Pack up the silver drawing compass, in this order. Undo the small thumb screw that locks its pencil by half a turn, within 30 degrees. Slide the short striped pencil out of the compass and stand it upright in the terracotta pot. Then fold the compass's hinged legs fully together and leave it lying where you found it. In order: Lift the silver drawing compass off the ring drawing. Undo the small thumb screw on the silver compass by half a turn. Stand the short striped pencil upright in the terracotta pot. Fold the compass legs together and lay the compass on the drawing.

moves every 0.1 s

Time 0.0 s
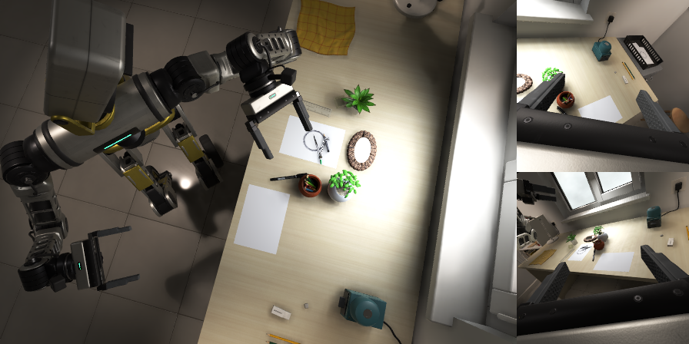C580 R427694234596516522520514403110e340743249 L522668297546550427424481439110e521696377

hold
hold
L502498498498499500500
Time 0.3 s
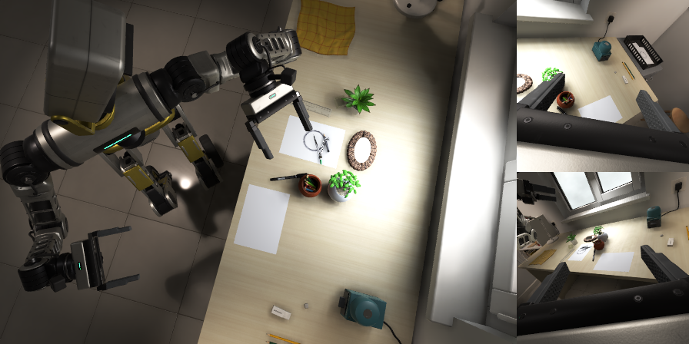C580 R427694234596516522520514403110e340743249 L522668297546550427424480439110e521696377

L505494496495498501500
L509491494492498501500
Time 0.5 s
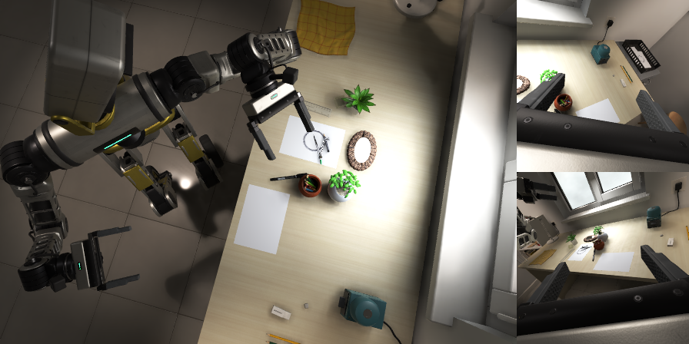C580 R427694234596516522520514403110e340743249 L523666296547547425425477438110e521696377

L512487492490497501500
L516484491487495501500
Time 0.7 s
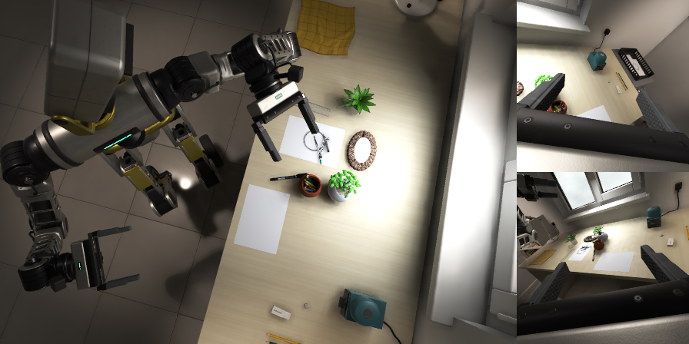C580 R427694234596516522520514403110e340743249 L526663294549541423427471438110e521697376

L520480491484494500500e498506501
L524477491481494500500e497508502
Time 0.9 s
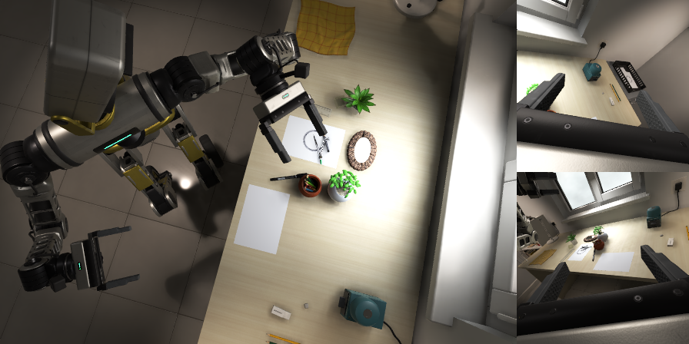C580 R427694234596516522520514403110e340743249 L531659292553530421430463439110e521698376

L527474493480494500500e497508502
L530472495478493498500e497511500
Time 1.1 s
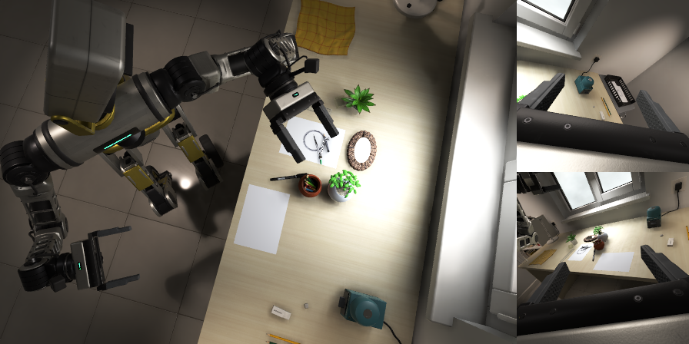C580 R427694234596516522520514403110e340743249 L537653291557518419432454442110e520700377

L532470499477492496500e497513499
L534470502477492495500e497513499
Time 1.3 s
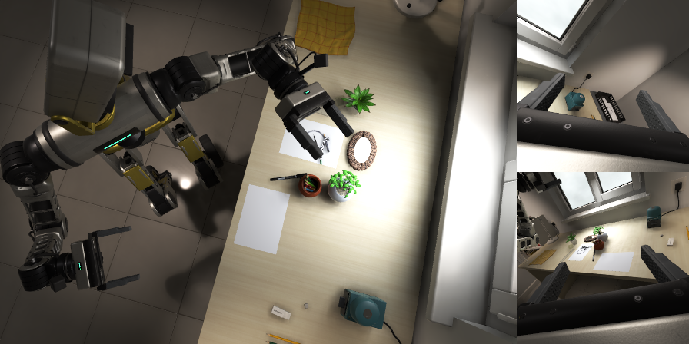C580 R427695234596516522520514403110e340743249 L545646291562502421434447447110e520702377

L534470506477493493500e495513501
L532473509477493490500e493514503
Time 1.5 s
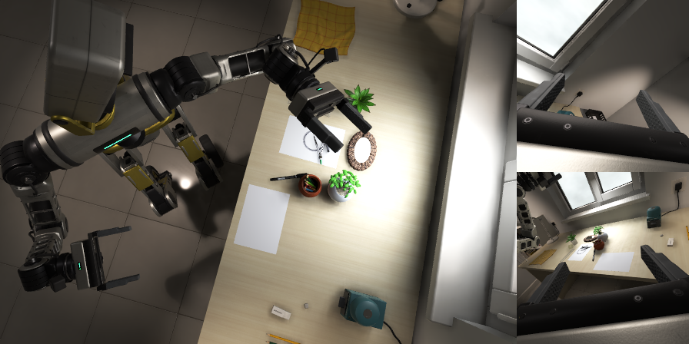C580 R427694234596516522520514403110e340743249 L552640292565485426433442453110e519704377

L529475512479493488500e494515501
L524479512482495486500e494515500
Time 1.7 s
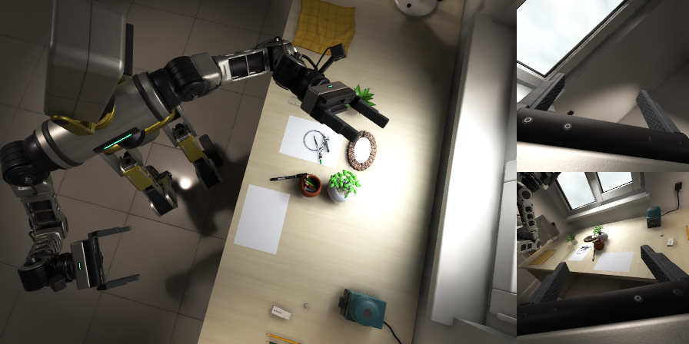C580 R427695234596516522520514403110e340743249 L558634295566468433430442458110e517707377

L519484512485496483500e492515503
L513491510488498481500e490515505
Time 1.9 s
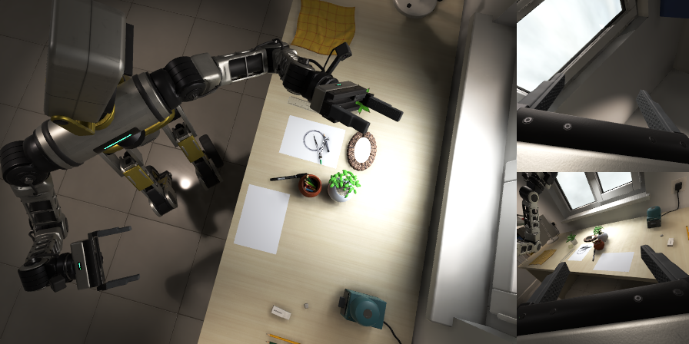C580 R427694234596516522520514403110e340743249 L562631297563452438423448462110e516710378

L507495509493499480500e490515505
L502499508497499478500e490514505
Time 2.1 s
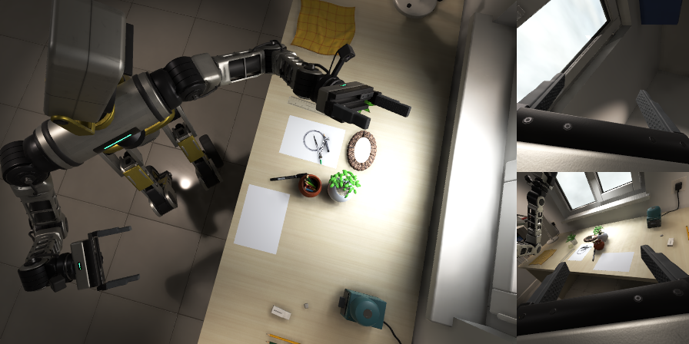C580 R427694234596516522520514403110e340743249 L563630299555441441416459464110e514713379

L498505506502500477500e490513505
L495516500507502478500e489512506
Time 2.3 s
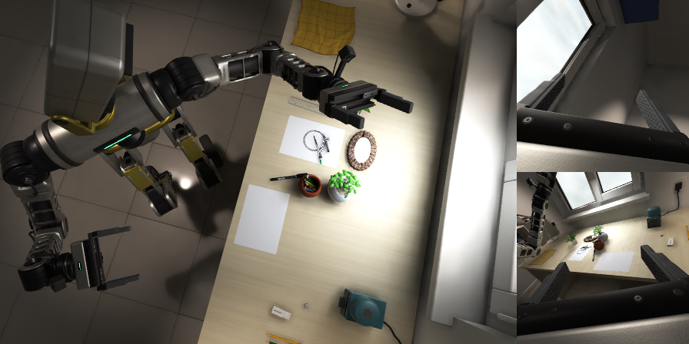C580 R427695234596516522520514403110e340743249 L562632300543434439410475463110e511716380

L494526495512503480500e489511507
L495539490518503482500e488510507
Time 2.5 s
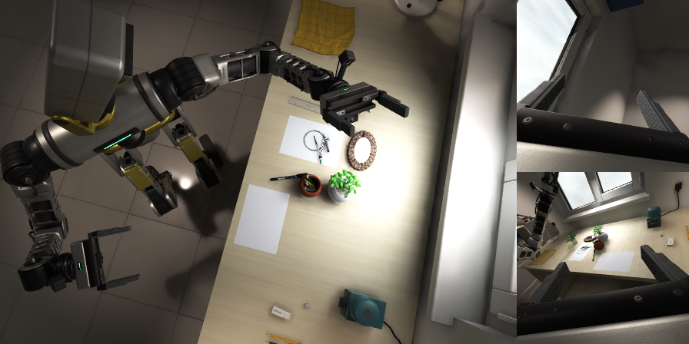C580 R427695234596516522520514403110e340743249 L561639298533436430407493463110e509718381

L496549488521504485500e488509507
L499561487525505489500e488508508
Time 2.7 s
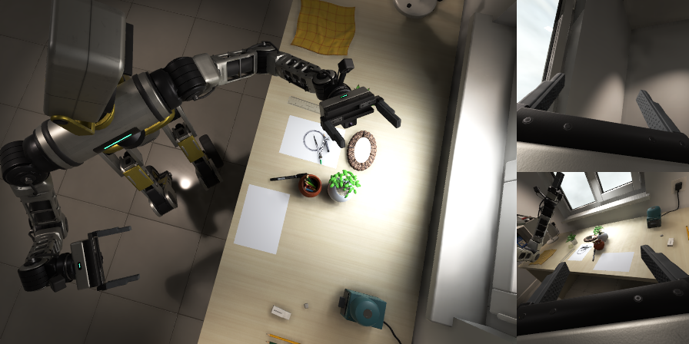C580 R427694234596516522520514403110e340743249 L560651296524446419406508466110e506721383

L501570489528506493500e489507508
L503577494530505497500e489506508
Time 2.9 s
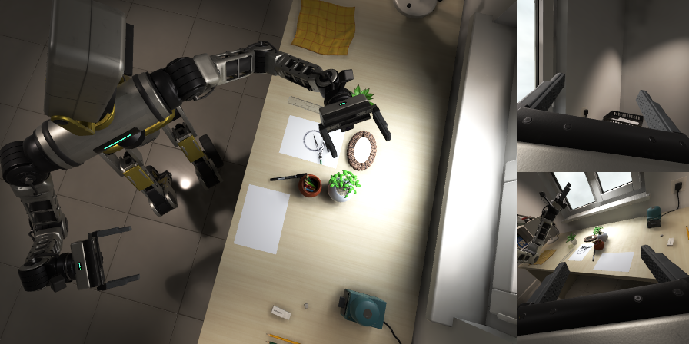C580 R427695234596516522520514403110e340743249 L561667294519464409405519473110e504722384

L504582500531505500500e488505508
L504583507531504503500e489504508
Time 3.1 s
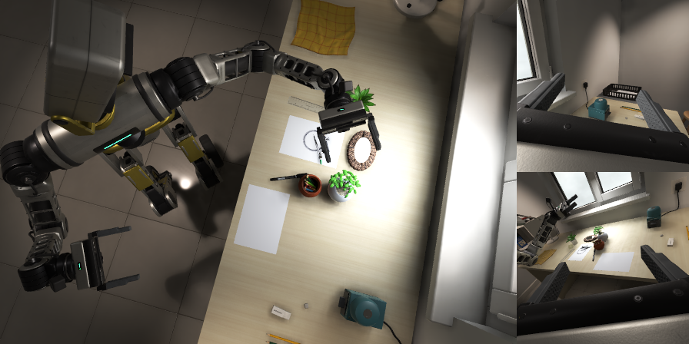C580 R427694234596516522520514403110e340743249 L562685294516486402404523481110e501724386

L503582514530503506500e490503508
L502577521529502508500e491502508
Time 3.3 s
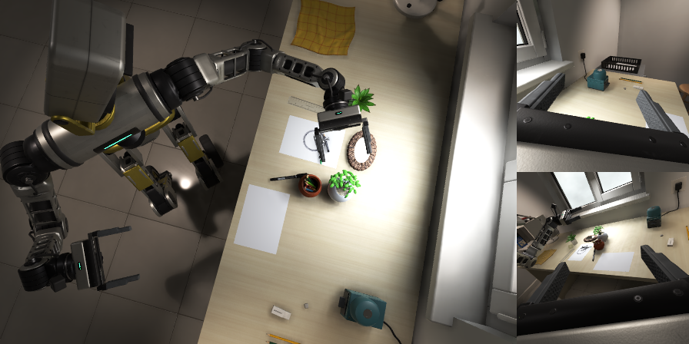C580 R427695234596516522520514403110e340743249 L562703298514509401403521488110e498725388

L501569526527501508500e492501507
L499562529525501509500e493500506
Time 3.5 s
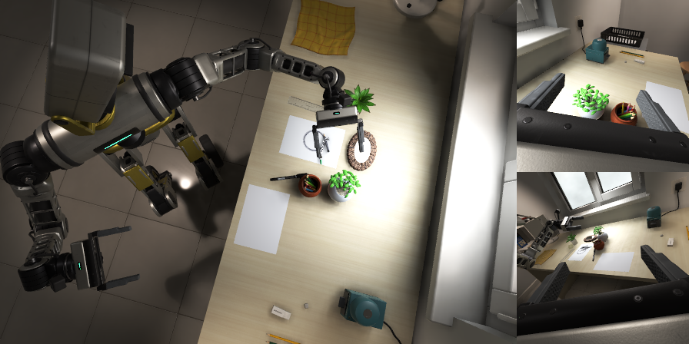C580 R427694234596516522520514403110e340743249 L562718304513529405402517492110e496726389

L497555529523500509500e494500505
L497547529520499509500e495500504
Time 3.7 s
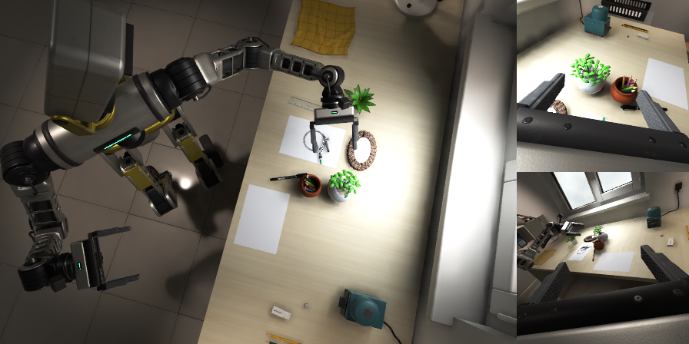C580 R427694234596516522520514403110e340743249 L562730311510545411401511494110e495726390

L496539528517499508500e496500504
L496531525514499507500e497500503
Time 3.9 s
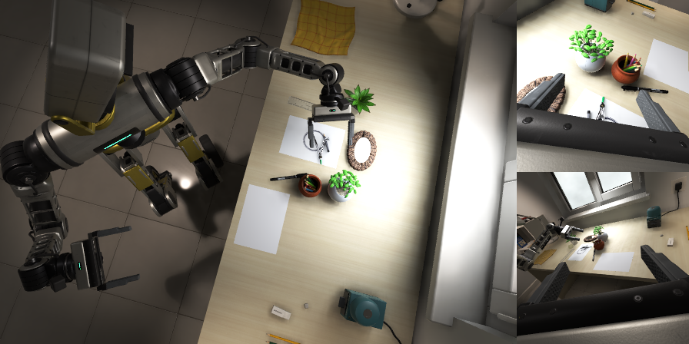C580 R427695234596516522520514403110e340743249 L561738317508556417400505494110e493726391

L496524519511499506500e498500502
L497516514508499504500e499499501
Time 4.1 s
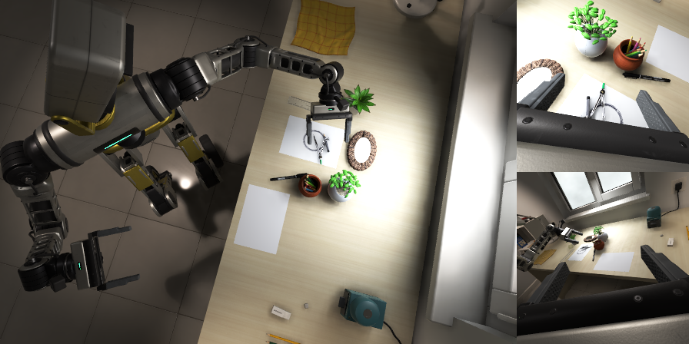C580 R427694234596516522520514403110e340743249 L560742321506562422400501494110e493726392

L498510509505500503500e499499501
L500504504502500501500
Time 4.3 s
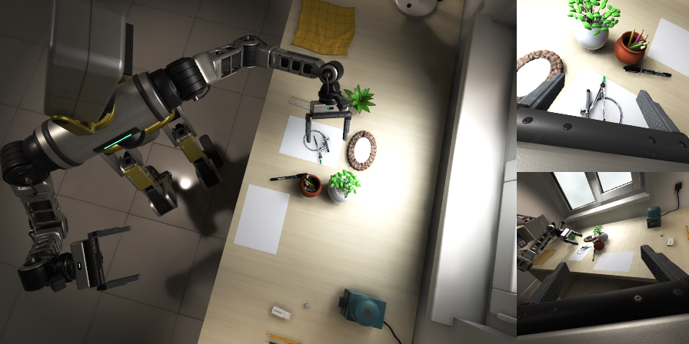C580 R427694234596516522520514403110e340743249 L560744322505564423400500494110e492726392

L500501500
hold
